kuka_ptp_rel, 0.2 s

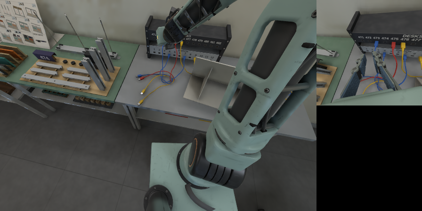R joints 15 17 31 123 -130 8 125, 608 133 978, 72 18 -67, 23 -97 -1, 22. Torso joints 288. Base. Camera -15 137 1406, 49 1 -87, 3 -100 0

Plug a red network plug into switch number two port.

PTP_REL {A1 13.54, A2 4.20, A3 11.77, A4 -0.54, A5 -12.01, A6 -5.45, A7 -0.61}
